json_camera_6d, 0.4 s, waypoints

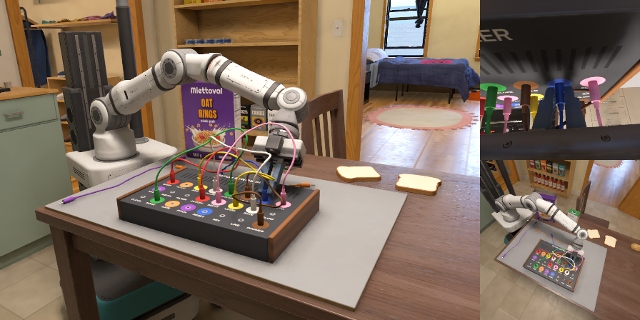R 58 65 820, -31 87 -38, 89 12 -45, 10. Base. Camera 392, -3 -95 -30
{"arm": {"position": [0.058, 0.065, 0.820], "rotation": [0.346, 0.475, 0.809, 0.886, 0.119, -0.448], "gripper": 0.010}, "base": [0.000, 0.000, 0.000]}

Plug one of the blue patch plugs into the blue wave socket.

{"arm": {"position": [0.060, 0.056, 0.824], "rotation": [0.345, 0.477, 0.809, 0.886, 0.119, -0.448], "gripper": 0.024}, "base": [0.000, 0.000, 0.000]}
